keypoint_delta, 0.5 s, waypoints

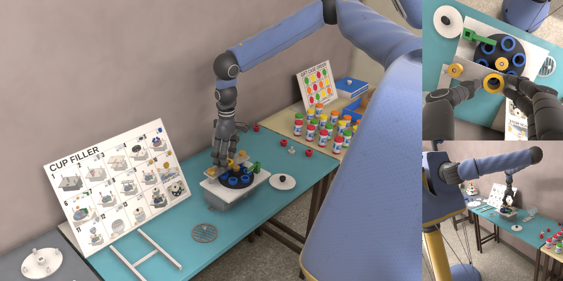R 49 790 1175, 2 100 -2, -48 0 -88, 47, tips 0 -35 177, 15 35 178, -15 34 178. Base. Camera 961, -1 52 86, 100 1 0

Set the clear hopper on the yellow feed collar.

R500469564533500558467499443t500466500i500533500m500533500 B500500500
